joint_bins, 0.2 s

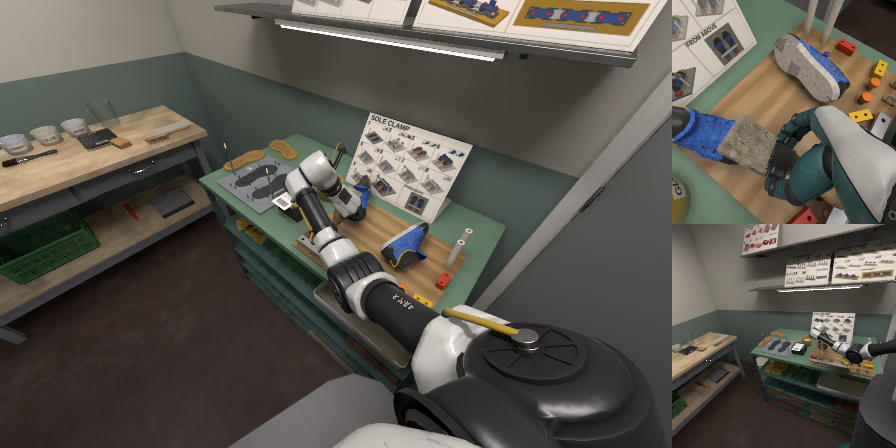R joints 46 5 58 -25 -105 147, 584 -380 121, 49 -17 -85, -77 -54 -34, 45, tips 15 16 125, 24 75 125, 6 76 125, -10 43 56, -22 42 51. Torso joints 415. Base. Head -30 45. Camera 67 -44 670, 61 -35 -71, -50 -87 0

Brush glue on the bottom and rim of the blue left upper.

128 128 128 128 128 128 80 128 128 128 128 128 128 128 128 128 128 128 128 128 128 128 128 128 128 128 128 128
